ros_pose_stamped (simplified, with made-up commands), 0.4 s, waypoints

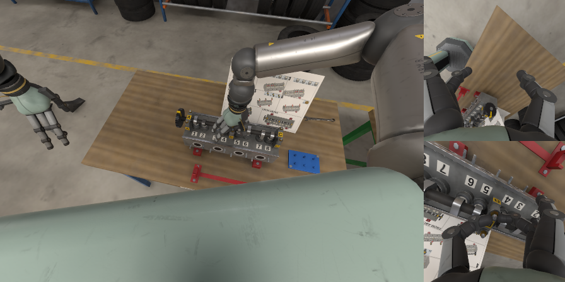R 448 -140 188, -1 -1 -100, -19 98 0, 7, tips 0 -12 129, 23 79 145, 0 12 131, -23 78 145. L 490 452 315, 0 1 -100, 99 16 0, 83, tips 0 52 145, 23 -102 130, 0 -49 146, -23 -102 129. Base. Camera 117 -7 783, 44 -6 -90, -13 -99 0
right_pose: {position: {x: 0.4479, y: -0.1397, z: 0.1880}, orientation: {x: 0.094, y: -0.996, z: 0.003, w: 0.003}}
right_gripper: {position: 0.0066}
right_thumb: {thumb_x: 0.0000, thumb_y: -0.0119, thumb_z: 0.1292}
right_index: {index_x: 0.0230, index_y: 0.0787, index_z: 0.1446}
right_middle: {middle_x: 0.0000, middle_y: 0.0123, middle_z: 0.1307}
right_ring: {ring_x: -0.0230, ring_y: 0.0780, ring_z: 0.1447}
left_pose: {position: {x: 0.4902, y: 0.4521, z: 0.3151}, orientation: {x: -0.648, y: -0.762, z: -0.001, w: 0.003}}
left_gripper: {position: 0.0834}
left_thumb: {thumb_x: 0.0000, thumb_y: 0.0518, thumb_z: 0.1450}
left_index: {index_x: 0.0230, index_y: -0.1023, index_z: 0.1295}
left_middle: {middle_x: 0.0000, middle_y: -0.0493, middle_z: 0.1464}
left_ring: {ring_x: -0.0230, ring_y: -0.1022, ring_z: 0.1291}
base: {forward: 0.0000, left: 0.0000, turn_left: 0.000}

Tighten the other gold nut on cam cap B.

right_pose: {position: {x: 0.4472, y: -0.1377, z: 0.1873}, orientation: {x: 0.063, y: -0.998, z: 0.000, w: 0.003}}
right_gripper: {position: 0.0000}
right_thumb: {thumb_x: 0.0000, thumb_y: 0.0110, thumb_z: 0.1092}
right_index: {index_x: 0.0230, index_y: 0.0787, index_z: 0.1447}
right_middle: {middle_x: 0.0000, middle_y: -0.0216, middle_z: 0.0967}
right_ring: {ring_x: -0.0230, ring_y: 0.0786, ring_z: 0.1446}
left_pose: {position: {x: 0.4902, y: 0.4524, z: 0.3149}, orientation: {x: -0.648, y: -0.762, z: -0.001, w: 0.003}}
left_gripper: {position: 0.0839}
left_thumb: {thumb_x: 0.0000, thumb_y: 0.0516, thumb_z: 0.1450}
left_index: {index_x: 0.0230, index_y: -0.1018, index_z: 0.1298}
left_middle: {middle_x: 0.0000, middle_y: -0.0489, middle_z: 0.1464}
left_ring: {ring_x: -0.0230, ring_y: -0.1015, ring_z: 0.1300}
base: {forward: 0.0000, left: 0.0001, turn_left: 0.000}
